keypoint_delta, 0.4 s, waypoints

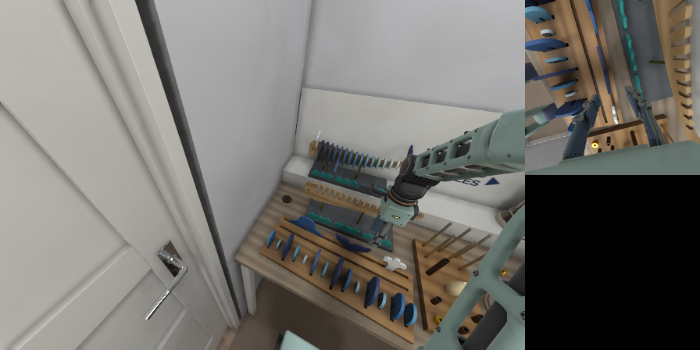R 382 555 346, 0 100 1, 48 -1 88, 58. Base. Camera 699, 0 64 76, 100 0 0

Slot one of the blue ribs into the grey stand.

R397502434476500464524502533 B500500500
